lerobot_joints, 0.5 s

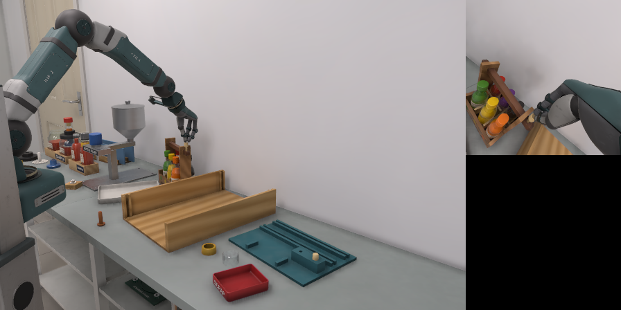R joints 26 33 93 17 7, 643 -263 224, 4 6 -100, 85 -52 0, 0, tips 15 42 124, 24 50 125, 6 50 125. Torso joints 642. Base. Camera -744 -767 555, 94 22 -26, 23 -97 0
{"j1.pos": 26.0, "j2.pos": 32.8, "j3.pos": 93.5, "j4.pos": 16.5, "j5.pos": 6.6, "grip.pos": 0, "thumb_x.pos": 15.0, "thumb_y.pos": 42.3, "thumb_z.pos": 123.8, "index_x.pos": 23.6, "index_y.pos": 50.2, "index_z.pos": 125.5, "middle_x.pos": 5.9, "middle_y.pos": 50.4, "middle_z.pos": 124.7, "t1.pos": 641.8, "forward.pos": 0.0, "left.pos": 0.0, "turn_left.pos": 0.0}

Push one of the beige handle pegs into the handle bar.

{"j1.pos": 25.9, "j2.pos": 33.2, "j3.pos": 94.0, "j4.pos": 15.6, "j5.pos": 6.7, "grip.pos": 0, "thumb_x.pos": 15.9, "thumb_y.pos": 44.7, "thumb_z.pos": 122.8, "index_x.pos": 23.1, "index_y.pos": 47.6, "index_z.pos": 124.4, "middle_x.pos": 5.9, "middle_y.pos": 49.0, "middle_z.pos": 124.5, "t1.pos": 641.7, "forward.pos": 0.0, "left.pos": 0.0, "turn_left.pos": 0.0}
